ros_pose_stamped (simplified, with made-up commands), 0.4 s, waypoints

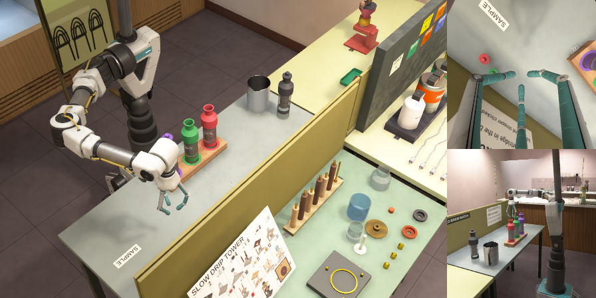R 625 -370 162, -1 0 -100, -24 97 0, 30, tips 0 -22 199, 19 11 199, -19 11 199. Base. Camera 1442 -987 1546, -46 50 -73, 75 67 -1
pose: {position: {x: 0.6247, y: -0.3695, z: 0.1623}, orientation: {x: 0.122, y: -0.993, z: -0.002, w: 0.005}}
gripper: {position: 0.0304}
thumb: {thumb_x: 0.0000, thumb_y: -0.0218, thumb_z: 0.1993}
index: {index_x: 0.0186, index_y: 0.0109, index_z: 0.1994}
middle: {middle_x: -0.0186, middle_y: 0.0107, middle_z: 0.1994}
base: {forward: 0.0000, left: 0.0000, turn_left: 0.000}

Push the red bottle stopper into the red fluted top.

pose: {position: {x: 0.7044, y: -0.4863, z: 0.0741}, orientation: {x: 0.124, y: -0.992, z: 0.002, w: 0.001}}
gripper: {position: 0.0307}
thumb: {thumb_x: 0.0000, thumb_y: -0.0222, thumb_z: 0.2000}
index: {index_x: 0.0194, index_y: 0.0111, index_z: 0.1998}
middle: {middle_x: -0.0194, middle_y: 0.0111, middle_z: 0.1997}
